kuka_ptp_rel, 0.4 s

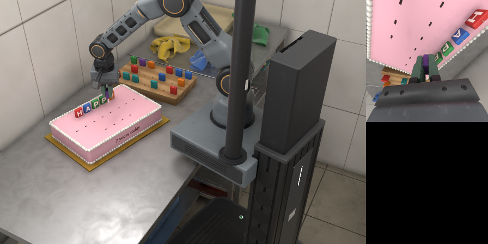R joints -25 31 102 0 47 74, 482 198 141, 1 0 -100, 76 66 0, 11. Torso joints 540. Base. Camera -643 1088 1082, 52 -60 -61, -76 -65 0

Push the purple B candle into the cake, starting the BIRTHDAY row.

PTP_REL {A1 -11.74, A2 7.04, A3 -11.66, A4 -0.19, A5 4.88, A6 39.56}
GRIP(0.1)
